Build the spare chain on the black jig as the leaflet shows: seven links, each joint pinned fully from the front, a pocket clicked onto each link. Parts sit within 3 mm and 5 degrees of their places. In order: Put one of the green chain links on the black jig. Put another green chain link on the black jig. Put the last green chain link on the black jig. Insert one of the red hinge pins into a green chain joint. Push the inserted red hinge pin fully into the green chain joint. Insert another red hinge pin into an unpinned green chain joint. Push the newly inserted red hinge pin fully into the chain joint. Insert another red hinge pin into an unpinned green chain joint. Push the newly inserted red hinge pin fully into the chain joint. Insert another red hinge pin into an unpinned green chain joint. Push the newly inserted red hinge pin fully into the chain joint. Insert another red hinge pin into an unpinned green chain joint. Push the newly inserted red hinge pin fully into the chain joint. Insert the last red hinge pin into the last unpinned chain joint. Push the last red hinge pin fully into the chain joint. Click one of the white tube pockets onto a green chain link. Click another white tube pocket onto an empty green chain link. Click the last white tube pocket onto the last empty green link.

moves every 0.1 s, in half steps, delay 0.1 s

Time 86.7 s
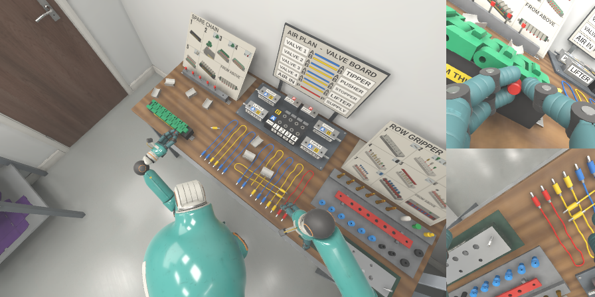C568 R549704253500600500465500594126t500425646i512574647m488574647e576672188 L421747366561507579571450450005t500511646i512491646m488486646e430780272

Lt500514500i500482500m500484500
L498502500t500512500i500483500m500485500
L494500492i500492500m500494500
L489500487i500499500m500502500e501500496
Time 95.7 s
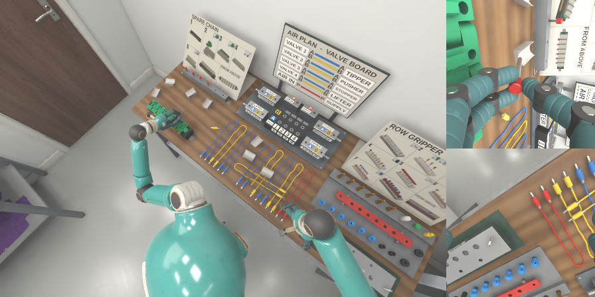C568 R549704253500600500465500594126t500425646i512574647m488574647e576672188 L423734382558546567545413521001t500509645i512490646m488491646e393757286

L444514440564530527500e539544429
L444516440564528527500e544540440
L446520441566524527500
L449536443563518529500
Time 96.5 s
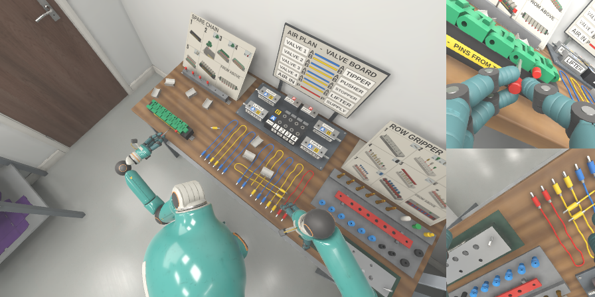C568 R549704253500600500465500594126t500425646i512574647m488574647e576672188 L404748361568511573567449445000t500508645i512491646m488491646e411771267

Le507506506
hold
hold
L503492503498496500500
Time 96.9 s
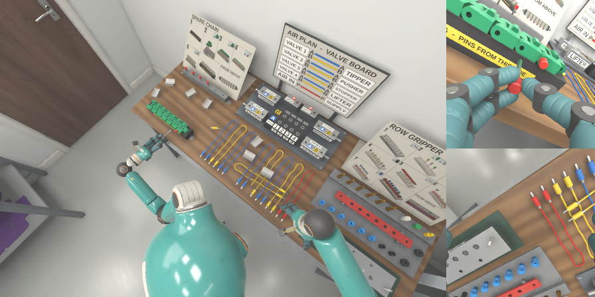C568 R549704253500600500465500594126t500425646i512574647m488574647e576672188 L404750361568511573567450445000t500508645i512491646m488491646e412772268

L507486506498492502500
L506486508500492502500
L506490508500492500500
L505494505
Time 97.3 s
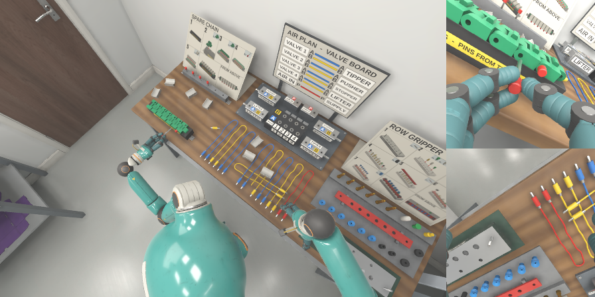C568 R549704253500600500465500594126t500425646i512574647m488574647e576672188 L405747362564512576570450449000t500508645i512491646m488491646e413772267

L502498502
hold
hold
L502500502
L503502505500500502500
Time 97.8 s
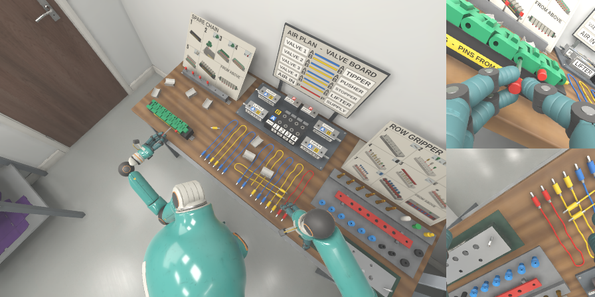C568 R549704253500600500465500594126t500425646i512574647m488574647e576672188 L405747363563512577571450450000t500508645i512491646m488491646e413773267

L505502505
L505500505
L505500505
L505500505
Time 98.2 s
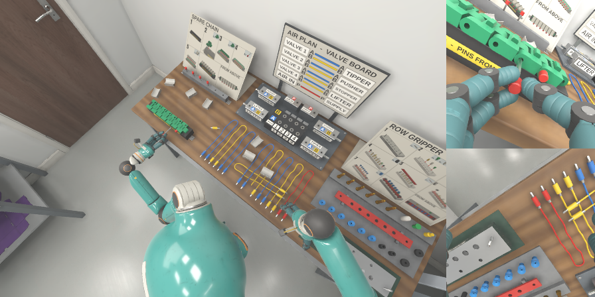C568 R549704253500600500465500594126t500425646i512574647m488574647e576672188 L406747364563513577571450450000t500508645i512491646m488491646e414773268

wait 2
L500500500
hold
L502500500
L506500508
L511500513
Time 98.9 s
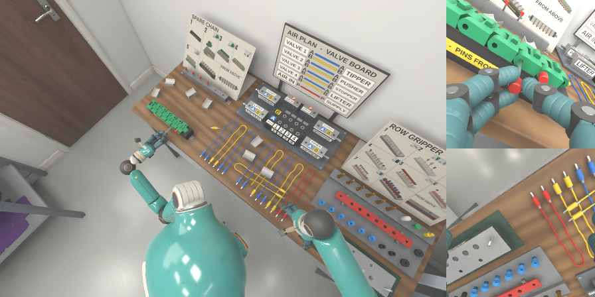C568 R549704253500600500465500594126t500425646i512574647m488574647e576672188 L407747365563513577571450450000t500508645i512491646m488491646e414773268

L516500520
L519500525
L519500525
L518500522
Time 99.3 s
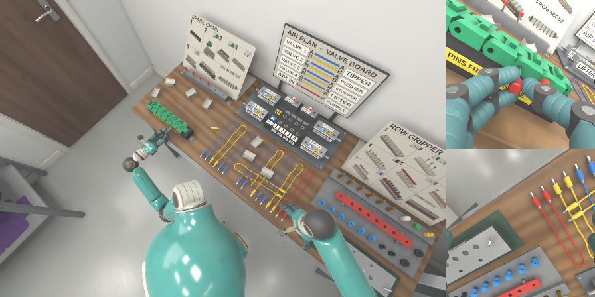C568 R549704253500600500465500594126t500425646i512574647m488574647e576672188 L411747369563513577571450450000t500508645i512491646m488491646e415774271

L515500516
L510500510
L505500505
hold
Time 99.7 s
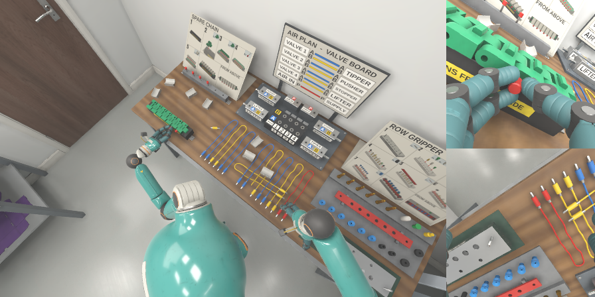C568 R549704253500600500465500594126t500425646i512574647m488574647e576672188 L413747372563513577571450450000t500508645i512491646m488491646e415774273

hold
L498500498m500505498
Lt500499499i500500499m500500499
Lt500510500i500491500m500491500
Lt500516500i500485500m500485500
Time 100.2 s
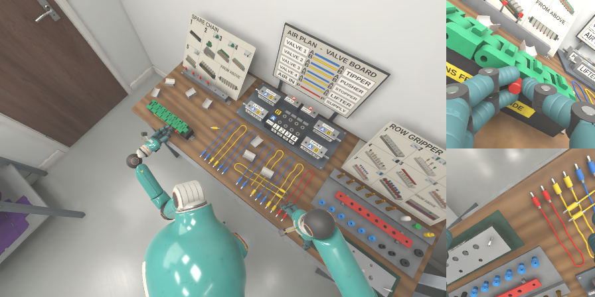C568 R549704253500600500465500594126t500425646i512574647m488574647e576672188 L413747372563513577571450450001t500509645i512490646m488490646e415774273

Lt500516501i500485501m500485501
hold
Li500496500m500496500
L498500498t500501500i500499500m500499500
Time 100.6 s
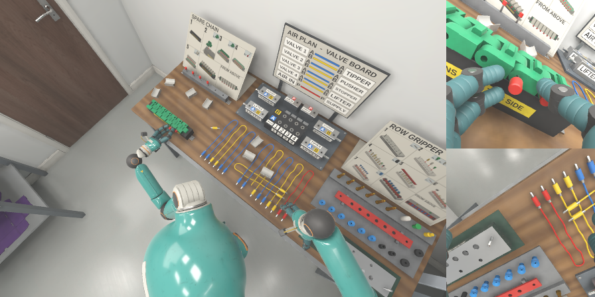C568 R549704253500600500465500594126t500425646i512574647m488574647e576672188 L413747372563513577571450450033t500525646i512475647m488475647e415774273

L494500492
L489500487
L487500485
L489500487
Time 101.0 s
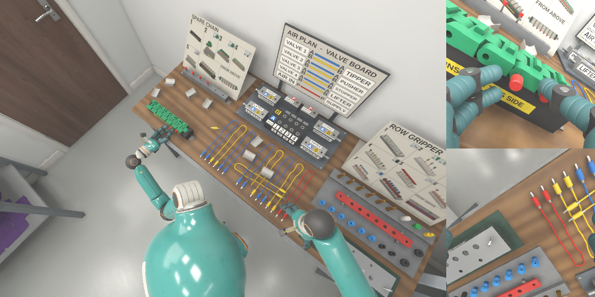C568 R549704253500600500465500594126t500425646i512574647m488574647e576672188 L411747370563513577571450450033t500526646i512475647m488475647e414774271

L494500492
hold
hold
L514500485
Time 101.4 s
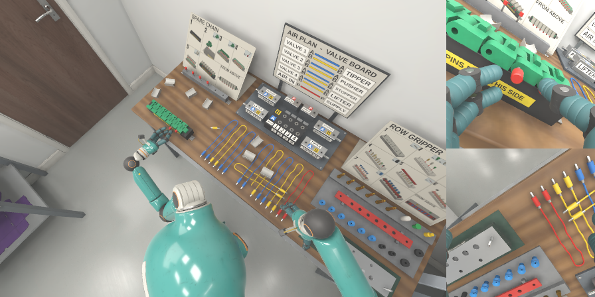C568 R549704253500600500465500594126t500425646i512574647m488574647e576672188 L410747369563513577571450450033t500526646i512475647m488475647e414774270

L529500472498500498500e526510477
L527498481
L514500501
L506502510
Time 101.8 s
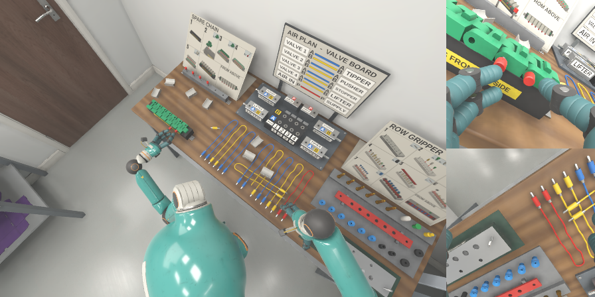C568 R549704253500600500465500594126t500425646i512574647m488574647e576672188 L415747365563513577571449451033t500526646i512475647m488475647e418775267

L506500510
L508498508
L508500508
hold
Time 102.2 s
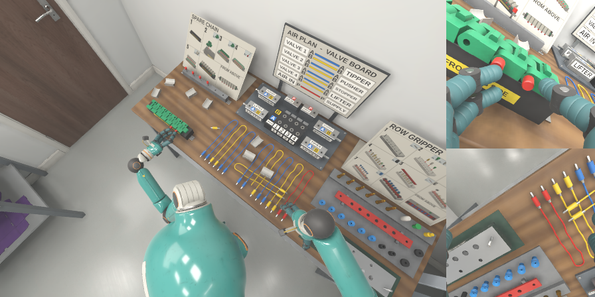C568 R549704253500600500465500594126t500425646i512574647m488574647e576672189 L416747367563512577571449451033t500526646i512475646m488475647e418775268

hold
L505500503
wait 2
L494486490t500499500
L487466483498500500500t500492498i500505500m500506499
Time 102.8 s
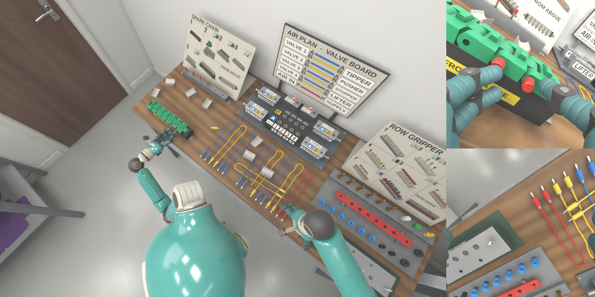C568 R549704253500600500465500594126t500425646i512574647m488574647e576672188 L416747367562512577571449451033t500526646i512475646m488475647e418775268

L494444499485498493500t500482494i500513496m500514496
L510430521471494483500t500474489i500520493m500521493e446472531
L523446542457486474500t500501501i500501500m500500501
L533470555444480467500t500513505i500493503m500492503
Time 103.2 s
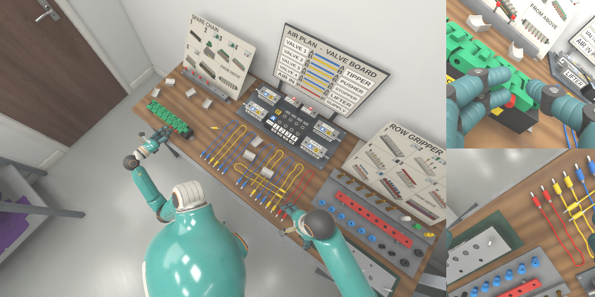C568 R549704253500600500465500594126t500425646i512574647m488574647e576672188 L416734369561519577567436463000t500505638i512490642m488490642e407769273

L536484557440476464500i500490504e451466555
L534490557440472464500t500508503e461468565
L534494559440468464500m500498501e467466573
L534496559442464464500e474464578
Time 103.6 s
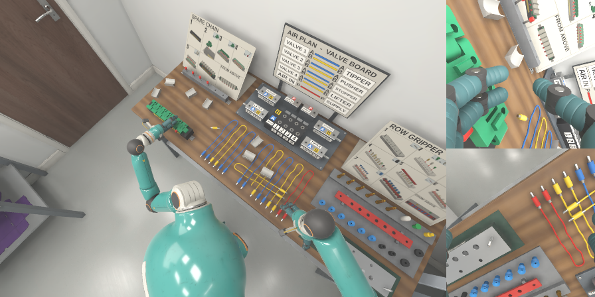C568 R549704253500600500465500594126t500425646i512574647m488574647e576672188 L424731382554538575549413508024t500521645i512480646m488480646e397761287

L536498559444460465500e485464583
L536498559446458465500e493462587
L536498559448456468500e502462591
L536500559449452470500e512460593
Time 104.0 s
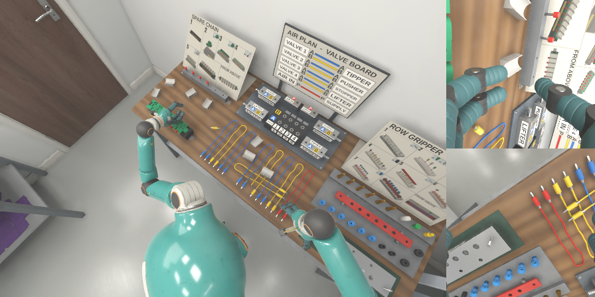C568 R549704253500600500465500594126t500425646i512574647m488574647e576672188 L432731395545555570516418555025t500522646i512480646m488479647e395753306

L536498559451450471500e521460591
L536498559455448471500e529458589
L536498559457444474500e536458586
L536498559458442476500e530444578
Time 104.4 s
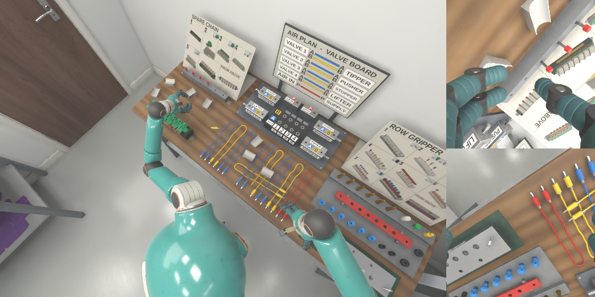C568 R549704253500600500465500594126t500425646i512574647m488574647e576672188 L439731408534571562474444578025t500522646i512480646m488479647e402744326

L536498559460440477500e527434572
L536498559462438477500e528428566
L536498559466436480500e537426564
L536498559469434485500
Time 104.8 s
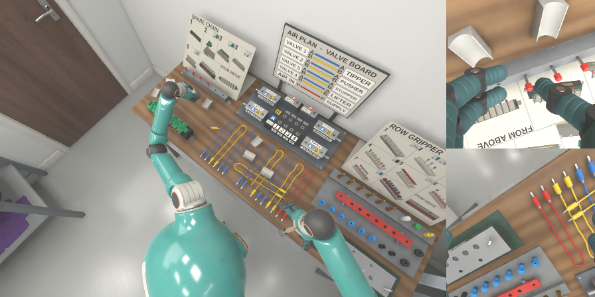C568 R549704253500600500465500594126t500425646i512574647m488574647e576672188 L447731421521583551431475568025t500522646i512480646m488479647e408728342

L538500560471434485500
L538500560474432488500
L536502557476434490500
L537506555479436491500
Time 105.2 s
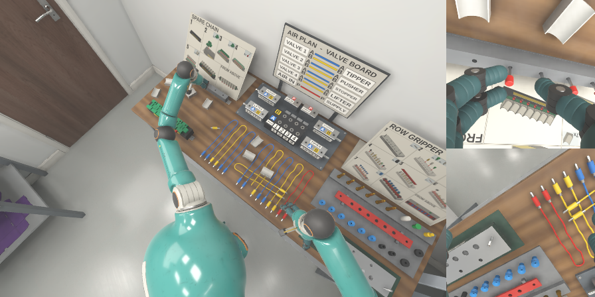C568 R549704253500600500465500594126t500425646i512574647m488574647e576672188 L455731434507592538404495528025t500522646i512480646m488479647e425713354

L531524546485446495500
L521546533490460498500
L512554519497478497500
L505546507500492498500
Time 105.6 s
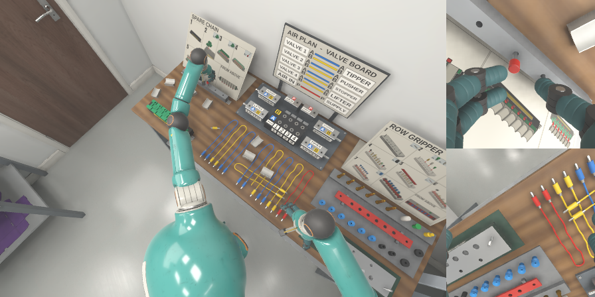C568 R549704253500600500465500594126t500425646i512574647m488574647e576672188 L460738443498596528400500492025t500522646i512480646m488479647e438706359

L502528500
hold
hold
hold
